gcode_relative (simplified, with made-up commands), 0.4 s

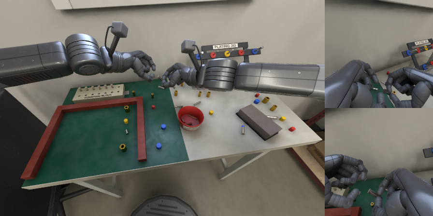R 541 63 104, 1 77 -64, 100 -1 0, 0, tips 18 36 106, 19 54 108, 7 45 63, -10 43 56, -22 42 50. L 542 88 137, 8 -68 -73, -100 -5 -6, 11, tips 17 -28 106, 17 -65 108, 6 -43 74, -10 -40 66, -22 -39 60. Base. Camera 162 11 405, 64 9 -76, 12 -99 -2

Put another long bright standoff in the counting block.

T1 G91 G1 X0.0 Y0.0 Z0.0 A0.0 B0.0 C0.0 S0.5
T2 G91 G1 X-0.5 Y-6.4 Z-6.3 A0.8 B0.7 C-0.5 S11.3
